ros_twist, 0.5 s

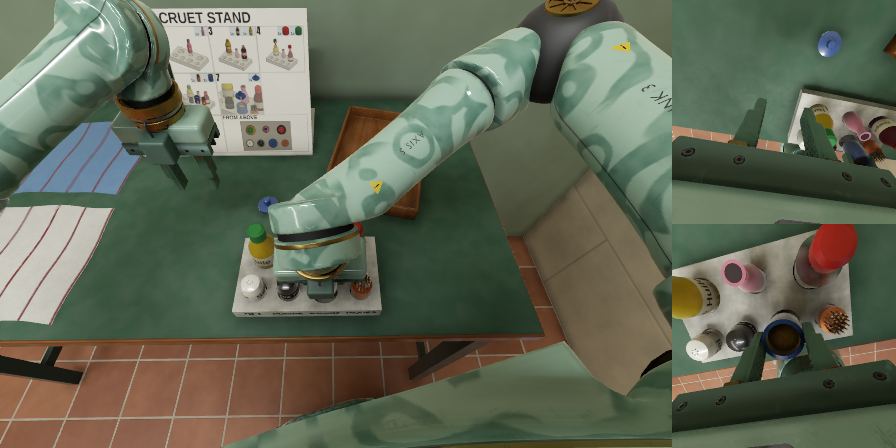R 338 -49 894, 20 -5 -98, -24 -97 0, 43. L 514 111 975, 0 0 -100, -27 -96 0, 42. Base. Head -15 56. Camera 149 -18 1326, 54 -14 -83, -26 -97 0

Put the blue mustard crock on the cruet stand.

right_twist: {linear: {x: 0.000, y: 0.000, z: -0.013}, angular: {x: 0.00, y: 0.00, z: 0.00}}
right_gripper: {position: 0.038}
left_twist: {linear: {x: 0.000, y: 0.000, z: 0.000}, angular: {x: 0.00, y: 0.00, z: 0.00}}
left_gripper: {position: 0.042}
cmd_vel: {linear: {x: 0.000, y: 0.000}, angular: {z: 0.000}}
head: {pan: 0.00, tilt: 0.00}
